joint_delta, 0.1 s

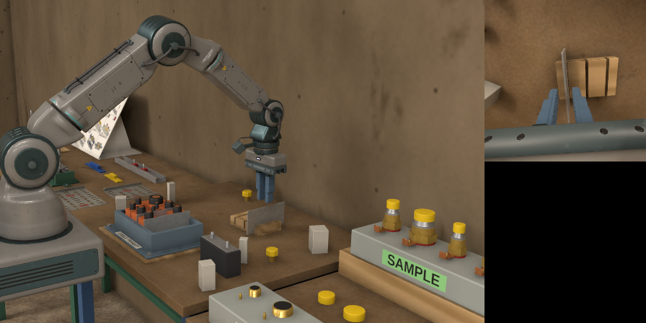R joints 8 47 10 83 -10 51 -1, 657 -14 101, 1 0 -100, -11 99 0, 20. Torso joints 574. Base. Camera -293 -1347 629, 53 81 -26, 84 -55 1

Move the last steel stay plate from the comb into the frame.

R498505498502499492503500 B500500500
